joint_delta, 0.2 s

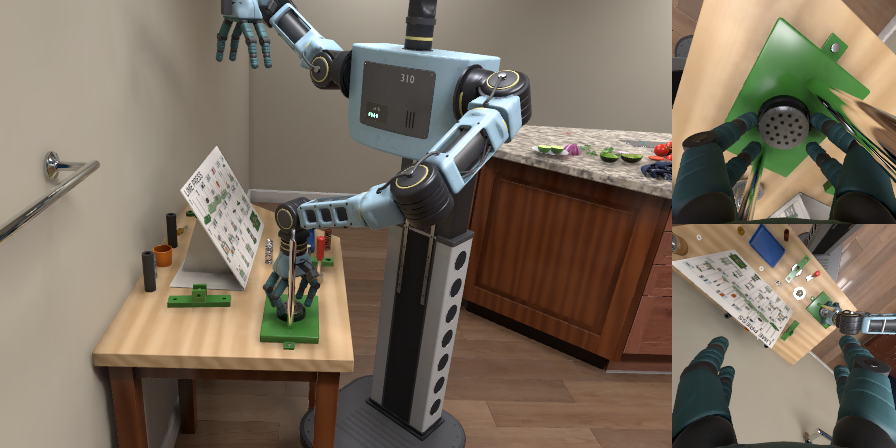R joints 4 117 35 118 -46 107 133, 309 -295 1326, 0 0 -100, 0 100 0, 112, tips 19 -66 131, 19 66 131, -19 66 131, -19 -66 131. L joints 58 3 -104 78 -119 68 74, 349 -64 812, -1 -3 -100, 98 -18 0, 54, tips 18 35 131, 19 -35 131, -19 -36 131, -19 35 131. Torso joints 811. Base. Camera 1063 711 1455, -68 -62 -39, -69 72 6

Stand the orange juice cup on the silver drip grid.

Rt500500500i500500500m500500500r500500500 L512508507524505515508499t500500500i500500500m500500500r500500500 B500500500
